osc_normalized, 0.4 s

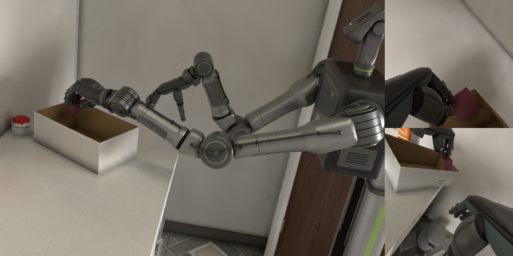R 703 -90 92, 0 0 -100, 100 0 0, 114, tips 18 -13 147, 25 124 148, 5 125 149, -15 125 145, -33 123 122. L 997 72 150, 58 -33 -75, -64 40 -66, 0, tips 18 -49 146, 25 -65 148, 5 -64 148, -15 -61 145, -33 -65 130. Camera 545 1534 783, 3 -91 -41, -99 -9 14

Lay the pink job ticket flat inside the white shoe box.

[0.000, 0.000, 0.000, 0.000, 0.000, 0.000, -1.00, 0.000, 0.000, 0.000, 0.000, 0.000, 0.000, 0.000, 0.000, 0.000, 0.000, 0.000, 0.000, 0.000, 0.000, 0.000, 0.054, -0.070, -0.221, 0.000, 0.000, 0.000, 1.00, 0.000, 0.008, 0.004, 0.000, 0.000, 0.000, 0.000, 0.000, 0.000, 0.000, 0.000, 0.000, 0.000, 0.000, 0.000]
